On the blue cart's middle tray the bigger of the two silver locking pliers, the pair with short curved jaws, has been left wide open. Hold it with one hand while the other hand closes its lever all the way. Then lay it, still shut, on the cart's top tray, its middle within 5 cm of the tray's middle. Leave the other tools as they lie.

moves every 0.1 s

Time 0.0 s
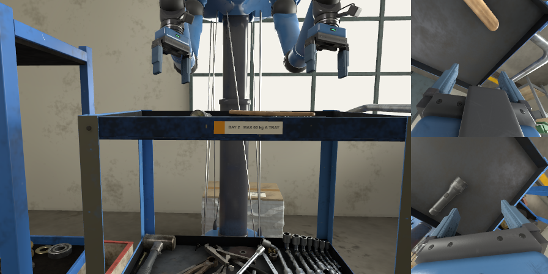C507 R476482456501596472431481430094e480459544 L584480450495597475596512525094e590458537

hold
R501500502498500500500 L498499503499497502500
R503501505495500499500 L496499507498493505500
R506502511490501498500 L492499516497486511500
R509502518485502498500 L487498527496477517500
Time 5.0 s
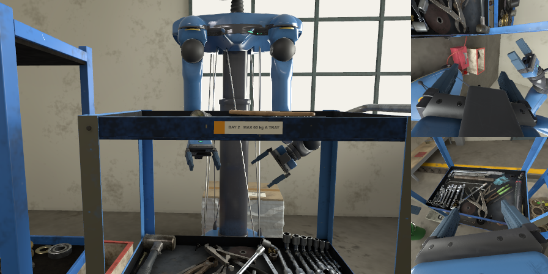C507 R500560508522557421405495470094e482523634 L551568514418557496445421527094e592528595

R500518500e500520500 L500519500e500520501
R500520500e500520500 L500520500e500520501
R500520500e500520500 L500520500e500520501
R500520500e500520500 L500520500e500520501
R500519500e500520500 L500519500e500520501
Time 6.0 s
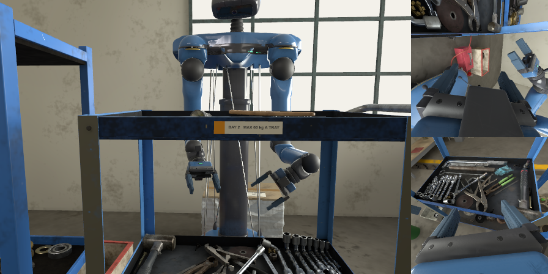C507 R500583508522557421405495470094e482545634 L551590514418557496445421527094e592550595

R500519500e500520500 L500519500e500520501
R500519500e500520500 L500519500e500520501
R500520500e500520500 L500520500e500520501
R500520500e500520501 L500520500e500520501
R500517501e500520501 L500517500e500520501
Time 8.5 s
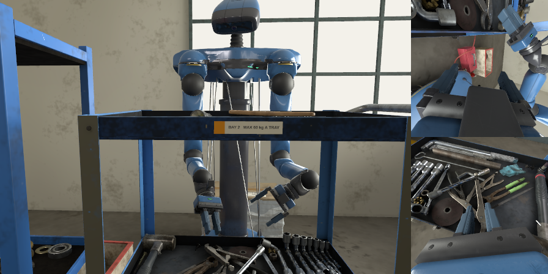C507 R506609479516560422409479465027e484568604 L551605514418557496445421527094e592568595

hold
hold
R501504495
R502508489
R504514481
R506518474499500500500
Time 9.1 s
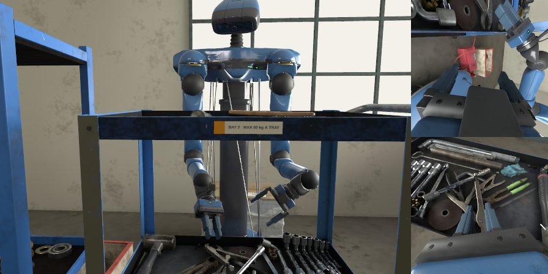C507 R507612475516560422409479465027e485568599 L551605514418557496445421527094e592568595

R506518475
R504514481
R503510487
R502506491
R501503495
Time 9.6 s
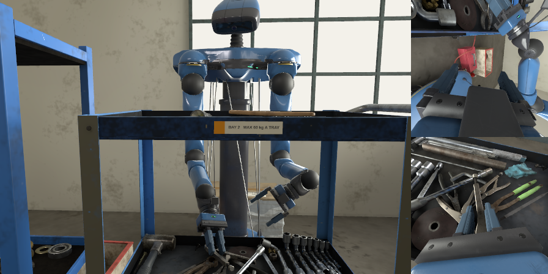C507 R510620465516559421409479465027e487566588 L551605514418557496445421527094e592568595

hold
hold
R500500501500500500473
hold
hold
hold
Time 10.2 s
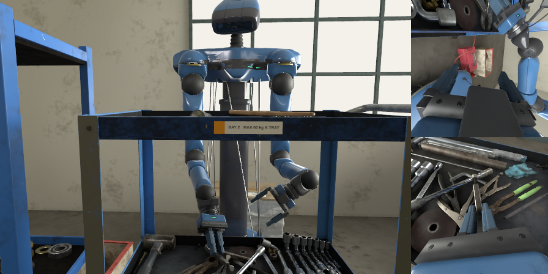C507 R510620464516559421409479465017e487566587 L551605514418557496445421527094e592568595

hold
hold
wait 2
R501496499501500503500
R502493498503500506500
R502489497504500508500
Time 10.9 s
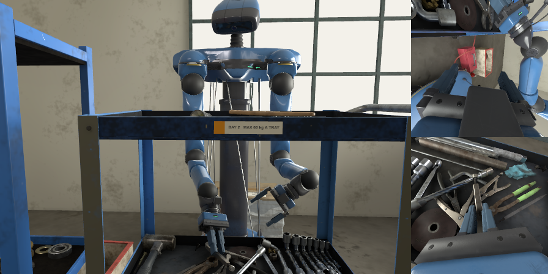C507 R510619464513563423410474464017e488566587 L551605514418557496445421527094e592568595

R502486497504500509500
R502485498504500510500
R502484500504500509500
R500481502504500509500
R496478504504500508500 L500500501500500501460
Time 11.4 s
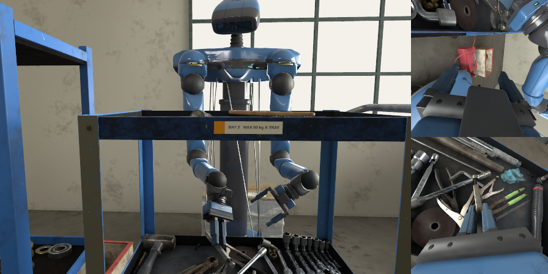C507 R510611464500571429416461461017e490565583 L551605514418556496445421527094e592568595

R491475509503497504500 L498500504502502504460
R489474515502493501500 L496501507505504509460
R495482522504484499500 L495499508507506514460
R504491528506477498500 L495497508508507518461
R510497529506474497500 L497496506507506517500
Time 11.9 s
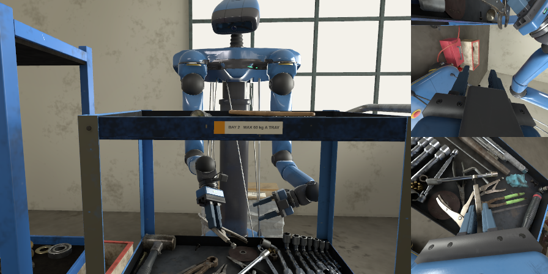C507 R509602475518576438431465437017e487566589 L549605517407535510467408521039e593567590

R512500528506473497500 L499495503505504513500
R513501529506473496500 L500496502502502507500
R513501530505473495500
R513501530503473494500
R513502530502473493500 L500500500
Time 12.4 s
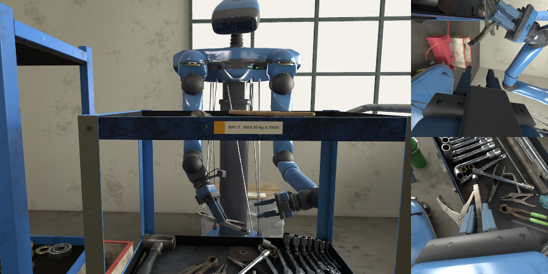C507 R516603490550578462469475408017e485567592 L549604518404526513476405519036e594567586

R512504530502473493500
R512504530501474492500
R512505530500474490500
R511505530500474489500
R510505530500475489500
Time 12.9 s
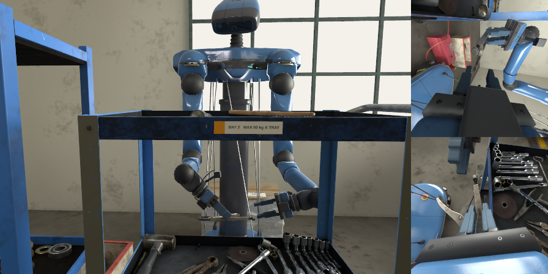C507 R522606507574567494513477403017e484567590 L549604518405527513476405519036e594567586

R509505529499476490500
R508505523499480491500
R505502516500486494500
R502500509500493497500
hold
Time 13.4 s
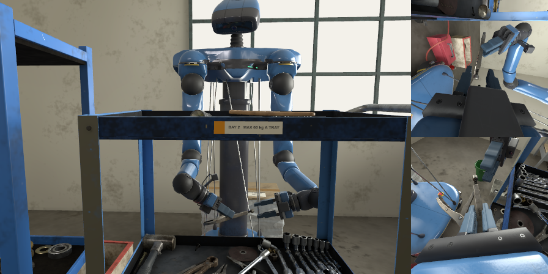C507 R525608516580559514535473410017e483566587 L549604518405527513476405519036e594567586

hold
hold
R500499500501500500500 L493502501
L485504503
L477506504
L474506504
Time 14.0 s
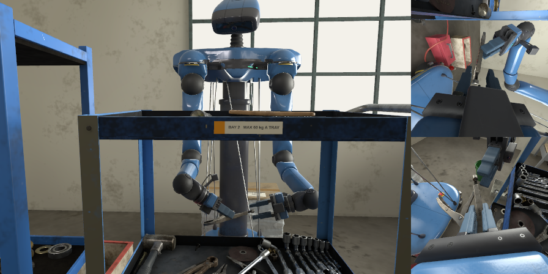C507 R526608516580558514535473410017e483566587 L543606519405527513476405519036e593567587

L478505503
L485504502
L492502502
hold
hold
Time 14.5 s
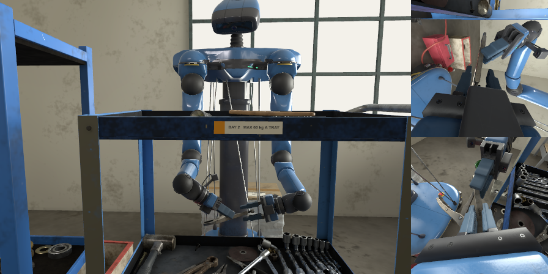C507 R526608516580558514535473410017e483566587 L536608520405527513476405519036e592567588

L501500500500500500464
hold
hold
L500499500
hold
hold
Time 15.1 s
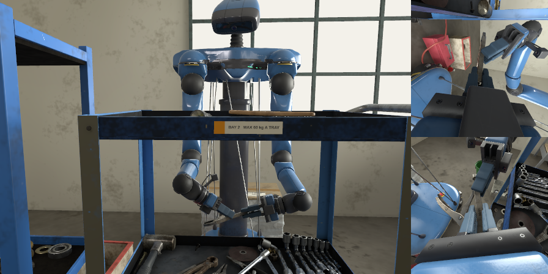C507 R526608516580558514535474410017e483566587 L536608520405527513476405519013e592567588

hold
hold
R500500500499500500510
hold
R500499501
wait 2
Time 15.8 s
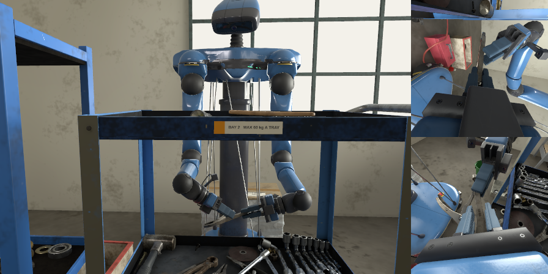C507 R526608516580558514535473410027e483566587 L536608520405528513475405519013e592567588

hold
R497498500
R492494499
R486493502501500498500
R482496509503498494500
R483500514504497492540
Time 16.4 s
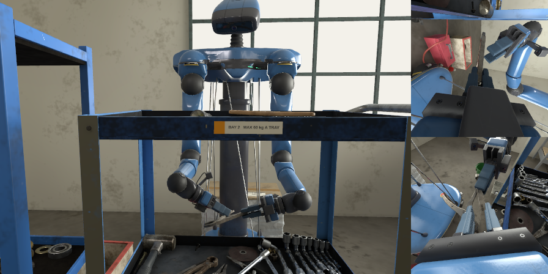C507 R521606516581556515535473410027e482566587 L536608520405528513475405519013e592567588

R487503514503498492540
R493504511502498495540
R497502505501499498540
R500500501500500500540
R500499500500500500540
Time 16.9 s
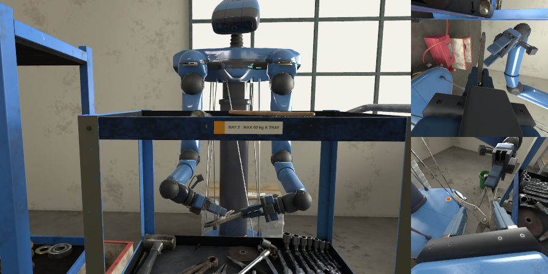C507 R516607522586547519535473410059e481566588 L536608520405528513475405519013e592567588

R500499501500500500528
hold
hold
R500500500
R504502501
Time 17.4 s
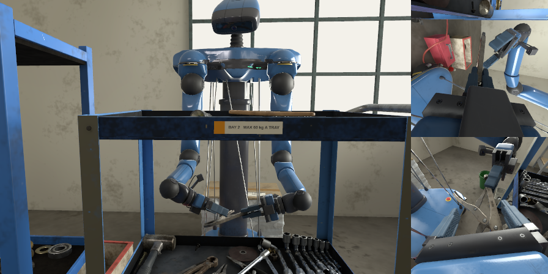C507 R516607522586547519535473410094e481566588 L536608520405528513475405519013e592567588

R510505502
R514507502500500500492
R515506499
R513503495500500500481
R509499492
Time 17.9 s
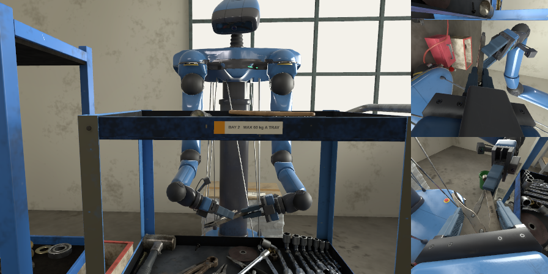C507 R523610521586547520535474410076e482566587 L536608519405528513474405519013e592567588

R505497492
hold
hold
R500499500500500500460
R500500500500500500460
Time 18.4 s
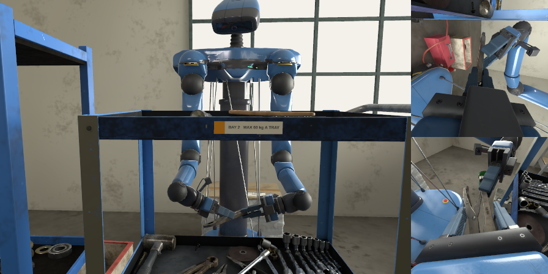C507 R524609519586547520535474410055e482566586 L536608520405528513475405519013e592567588

R500500500500500500460
R500500500500500500460
R500499500500500500490 L500498500500500502500
R500499500500501500490
R500499500500501500490
R500500500
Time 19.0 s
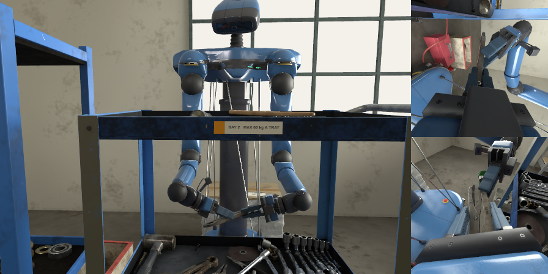C507 R524610519586547520535474410048e482566586 L536608520405528514475405519013e592567588

hold
hold
hold
L500498500500500502523
hold
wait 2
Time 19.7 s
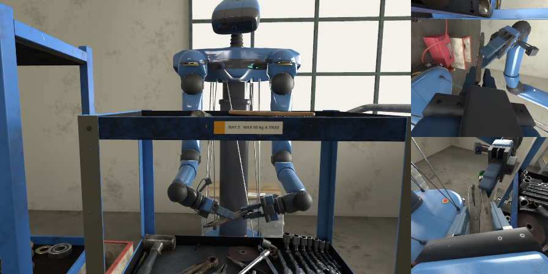C507 R524610519586548519535474410048e482566586 L536608519405527514476405519028e592567587

hold
hold
L505499500
R500498500 L512497499
R500495500500501500500 L523493497
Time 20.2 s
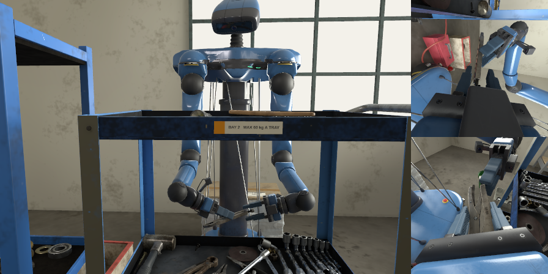C507 R524610519586548519535474410048e482566586 L540607519404526514477405519036e592567587

R501489499500503500500 L535490496
R502479498501507501500 L536490496
R503466497503512503500 L527492497
R503455496504516504500 L516495498
R503448496505518504500
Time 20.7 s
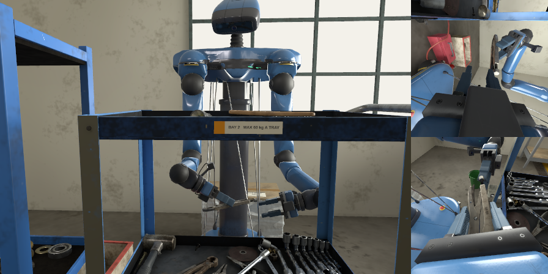C507 R525593517585552503516480403048e483567594 L554603517404526514477405519036e595567585

R504446495505519503500 L501499500
R504445495505519503500
R504445495505519504500
R503446495505520504500
R503448495504519504500
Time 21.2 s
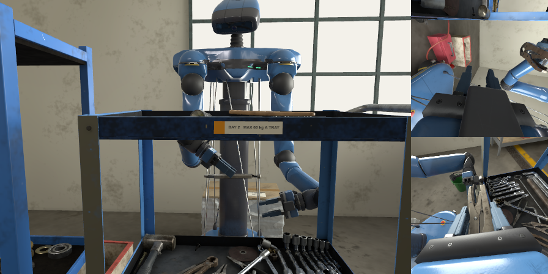C507 R527564515577560478480489403048e484568598 L554603517404526514477405519036e595567585

R503452496504517503500
R502462497503513502500
R501475498502509501500
R500486499501505501500
R500494500
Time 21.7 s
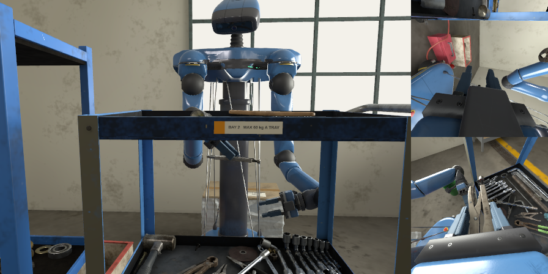C507 R528550513569564467463492407048e485567591 L554603517404526514477405519036e595567585

R500497500
hold
hold
R500498501 L500498500
R500494501e500495500 L500495500e500495501
R500489501e500490500 L500490501e500490501
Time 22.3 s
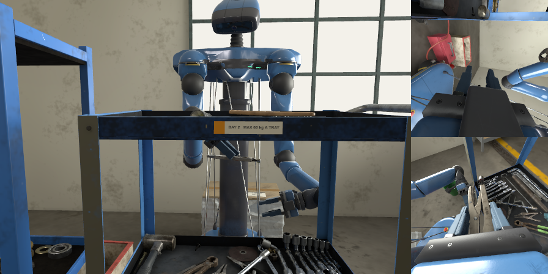C507 R528549513569564467463493407048e485566591 L554602517404526514477405519036e595566585

R500484500e500485500 L500486501e500485500
R500480501e500481499 L500482501e500482500
R500476501e500479498 L500477500e500480501
R500474501e500479496 L500474500e500480502
R499475500e500479496 L500476500e500480501
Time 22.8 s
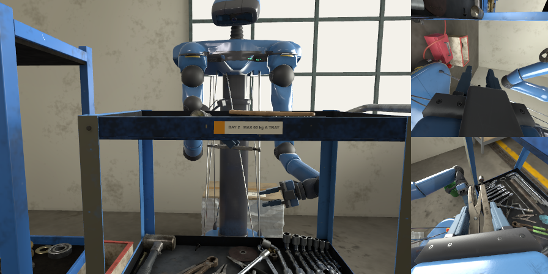C507 R528539513569564467463492407048e485556590 L554592517405526514477405519036e595556585

R499478500e500480499 L500479500e500480501
R500479500e500480500 L500480500e500480500
R500480501e500480501 L500481500e500480500
R500479501e500480500 L500480501e500480501
R500479501e500480500 L500480501e500480501
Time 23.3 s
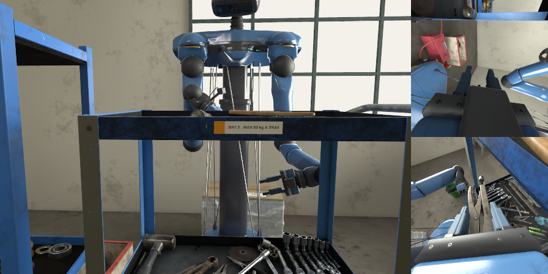C507 R528526513569564467463492407048e485545589 L554580517405526514477405519036e595545585

R500478501e500480499 L500479500e500480500
R500479500e500480500 L500480500e500480500
R500478500e500480499 L500480500e500480500
R499479501e500480500 L500480501e500480500
R499479501e500480500 L500479501e500480501
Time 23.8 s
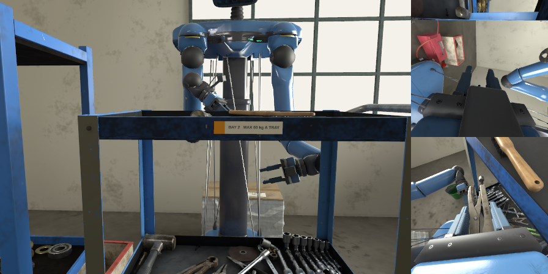C507 R528515513569564467463492407048e485534589 L554569517405526514477405519036e595534585

R500478501e500480499 L500479500e500480501
R500479501e500480500 L500481500e500480500
R500479500e500480500 L500480500e500480500
R500479500e500480500 L500480500e500480500
R500479501e500480500 L500480501e500480500
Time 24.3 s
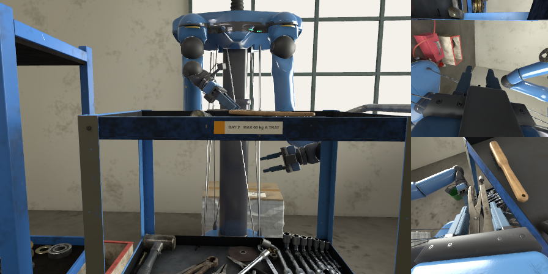C507 R528504513569564467463492407048e485523589 L554558517404526514477405519036e595523585

R500478501e500480500 L500480501e500480501
R499479501e500480500 L500480501e500480500
R499480501e500480500 L500480500e500480500
R500482500e500480502 L500483500e500480499
R500485500e500482504 L500487500e500481499
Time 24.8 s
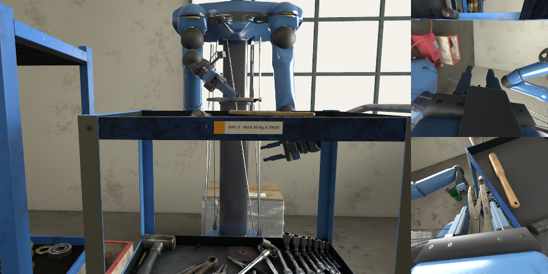C507 R528494513569564467463492407048e485512590 L554547517405526514477405519036e595512585

R500491501e500488504 L501492500e500488499
hold
hold
hold
hold
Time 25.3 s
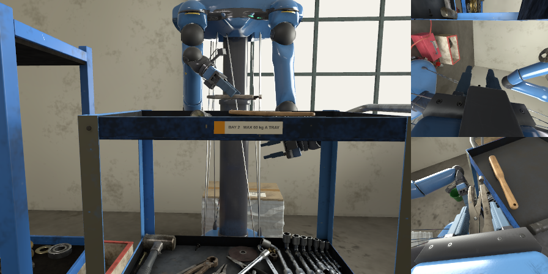C507 R528492513569564467463492407048e485509591 L554545517404526514477405519036e595509584

hold
R500497494500503500500
R499497484501506499500
R499498470501512499500
R499499457501517499500
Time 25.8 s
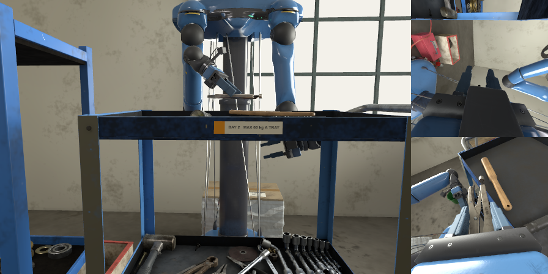C507 R528492506566564461454494412048e485508588 L554545517405526514477405519036e595509584

R499499448501519499500 L500499500
R498499443501520499500
R498499442501519499500
R499500442500518498500
R499502443500516498500
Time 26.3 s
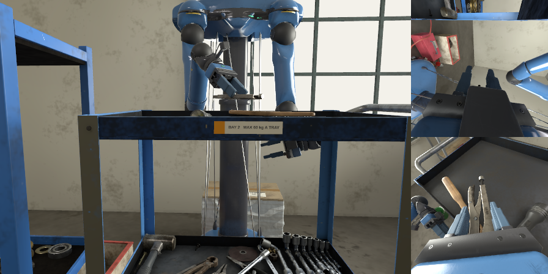C507 R527493475551564442426497433048e489504572 L554545517405526514477405519036e595509585

R499503444500513498500
R499504444499512498500
R499506446499511498500
R500511454499509499500
R500516462499507499500
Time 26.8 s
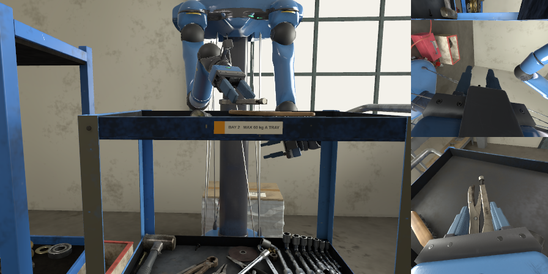C507 R527498445539562432413500450048e492496557 L554545517405526514477405519036e595509585

R500523473
R499526484
R499522492500501500500
R499514497
R500507500
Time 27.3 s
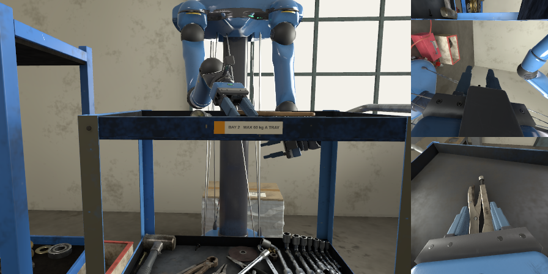C507 R526510436537562430411500453048e493494553 L554545517405526514477405519036e595509585

R500504501
hold
R500500501
hold
hold
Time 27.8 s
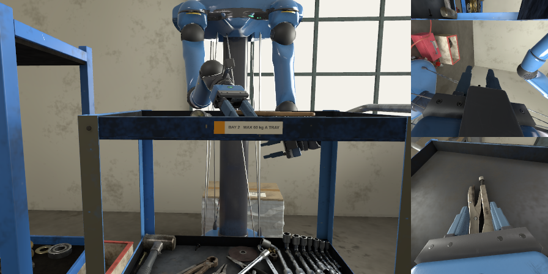C507 R527512436537562431412500453048e493494553 L554545517405526514477405519036e595509585

R500500501499500500520
hold
hold
hold
hold
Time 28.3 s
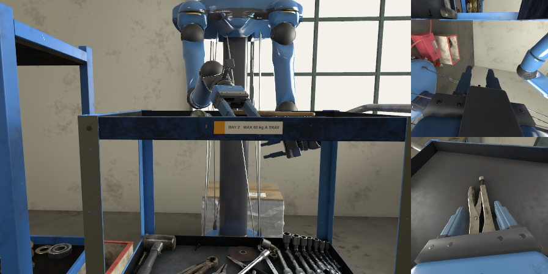C507 R527512436537561430412500453068e492494554 L554545517404526514477405519036e595509585

hold
R500499501
R497493506
R493485513500500500506
R489474521
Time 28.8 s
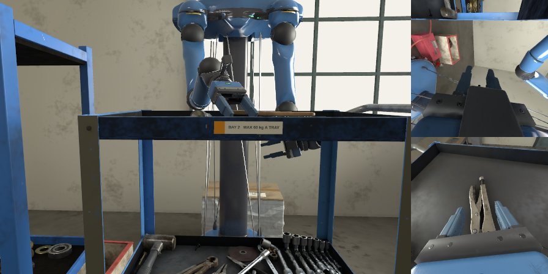C507 R525509439537561430411500453068e492495556 L554545517404526514477405519036e595509585

R486464527500500500520
R484458529
R484457528501500500506
R488466522
R492478514
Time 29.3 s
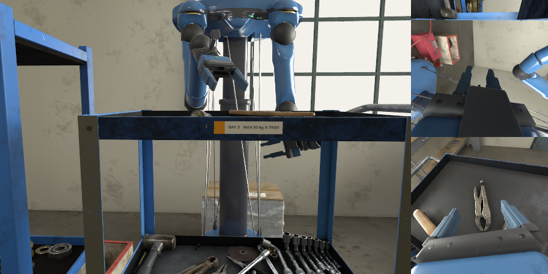C507 R517487454537561430411500454094e489498559 L554545517404526514477405519036e595509585

R496489506 L500500500
hold
R500499500
hold
hold
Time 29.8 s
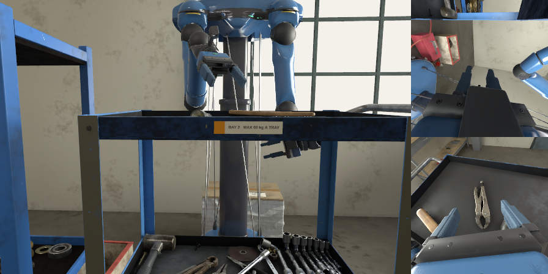C507 R517486455537562430411500454094e489498559 L554545517404526514477405519036e595509585

hold
hold
hold
hold
hold
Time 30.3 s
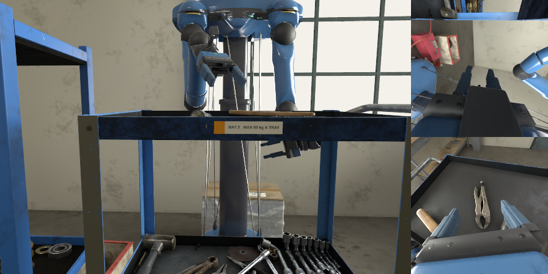C507 R517486455537562430411500454094e489498559 L554545517404526514477405519036e595509585

done
